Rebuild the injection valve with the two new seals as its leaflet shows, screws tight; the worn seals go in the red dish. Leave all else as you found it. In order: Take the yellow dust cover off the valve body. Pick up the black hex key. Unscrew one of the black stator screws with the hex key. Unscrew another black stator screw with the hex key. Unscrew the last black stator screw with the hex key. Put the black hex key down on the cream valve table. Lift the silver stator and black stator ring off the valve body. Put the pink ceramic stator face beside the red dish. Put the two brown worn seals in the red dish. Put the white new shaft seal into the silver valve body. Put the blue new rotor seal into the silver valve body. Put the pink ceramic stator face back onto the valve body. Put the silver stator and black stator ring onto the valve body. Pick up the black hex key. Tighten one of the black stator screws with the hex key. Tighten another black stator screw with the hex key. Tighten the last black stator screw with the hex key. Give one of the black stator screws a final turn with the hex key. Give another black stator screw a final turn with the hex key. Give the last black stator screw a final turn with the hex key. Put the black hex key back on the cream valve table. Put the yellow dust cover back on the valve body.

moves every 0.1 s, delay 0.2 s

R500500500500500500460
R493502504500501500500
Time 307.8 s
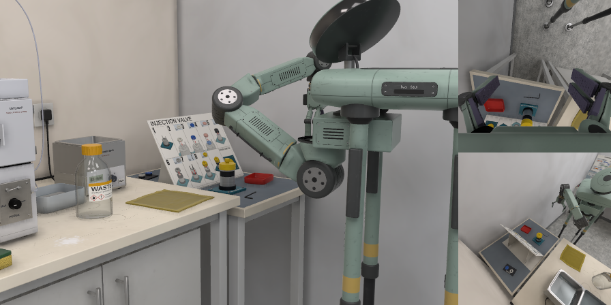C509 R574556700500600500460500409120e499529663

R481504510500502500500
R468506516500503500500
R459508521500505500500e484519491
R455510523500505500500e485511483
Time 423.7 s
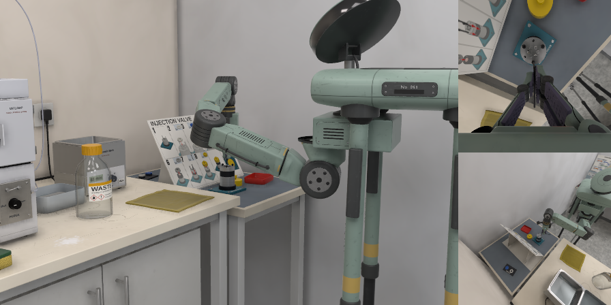C509 R497578735500600500598500479003e484545650

R493500506500559500500e502498502
R494500507500558500500e502500504
R496500507500559500500e501505508
R498500508500559500500e504497507
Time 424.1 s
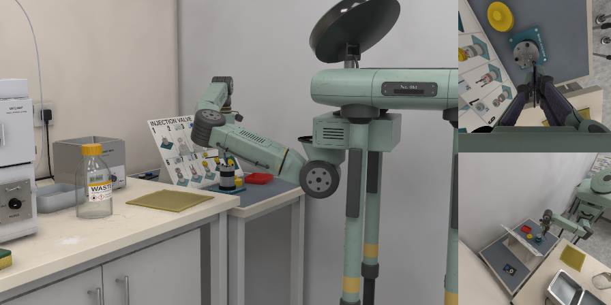C509 R494578737500600500537500407003e485545652

R500500509500559501500e505495507
R502499509501558501500
R503500508501558500500
R504501507500556500500e503497506
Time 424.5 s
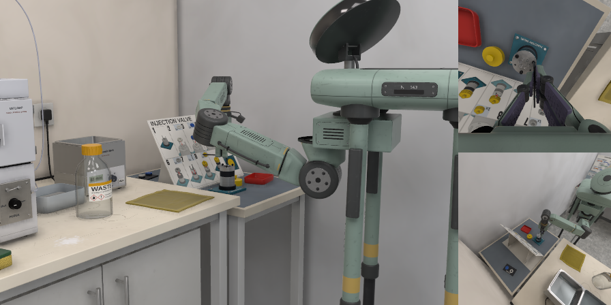C509 R493578740500600500463500407003e486544654

R504500505500541500500e504493503
R503499502500523500500
R500500500500510500500
R500500500
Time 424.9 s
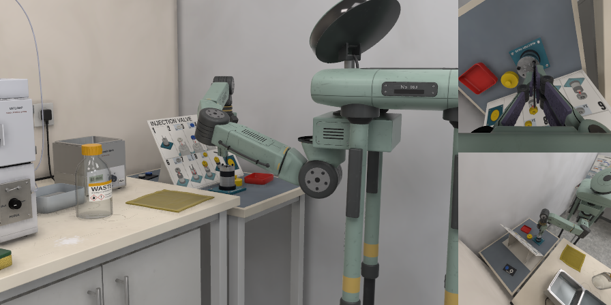C509 R495578743500600500411500454003e487544657

hold
hold
R500501500
R500502500
R500504500
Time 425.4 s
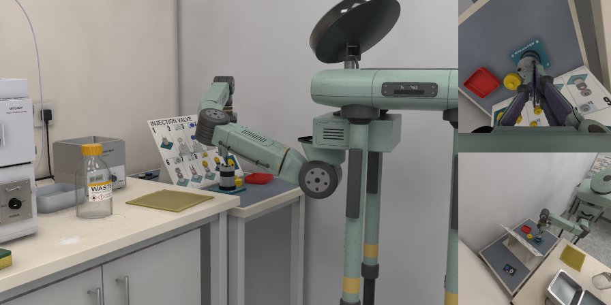C509 R495578743500600500410500457003e487545657

R500504500
R500503500
hold
hold
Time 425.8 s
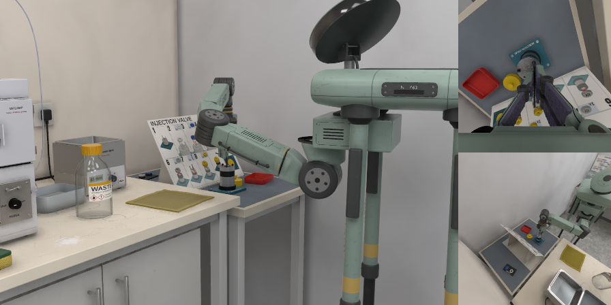C509 R495579743500600500410500457003e487545657

R500498500
R500496500
R500499500
R500504500
hold
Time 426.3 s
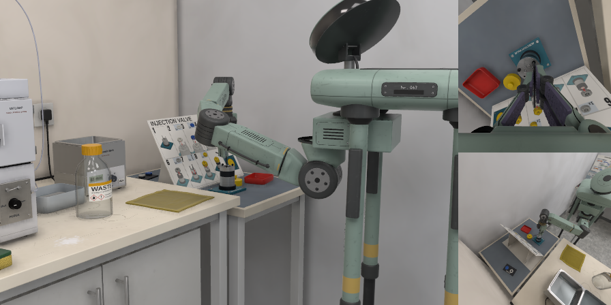C509 R495578743500600500410500457003e487545657

hold
hold
R497500497500477500500
R495499495500455500500
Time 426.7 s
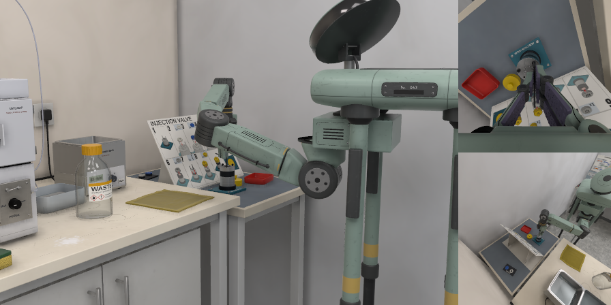C509 R495580743500600500410500457003e487545657

R496499493500446500500
R497499492500445500500
R499499491500445500500
R501499492499445499500
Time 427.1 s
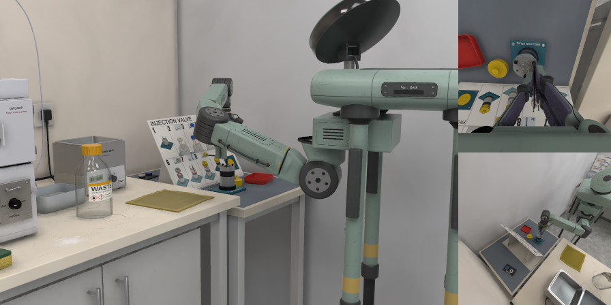C509 R493580741499600501453500412003e486543654

R502499492499445499500
R504499492500445499500
R506499493500444500500e501491492
R507499495500445500500e500496495
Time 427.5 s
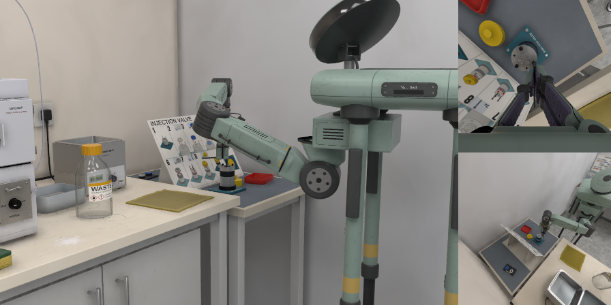C509 R493580737500600500533500405003e487538650

R508499497500446499500e499501498
R508499498500446499500e499502499
R509499500501445499500e501498499
R509499501501444500500e500500501
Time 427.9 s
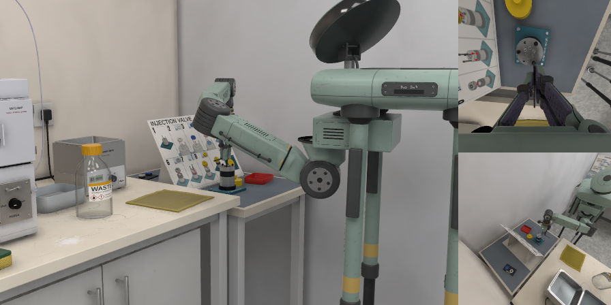C509 R496580735499600499591500459003e487536647

R508499503501445500500e500501503
R508500505501444499500e500503505
R507500506501444499500e502499505
R505500507501445500500e501502507
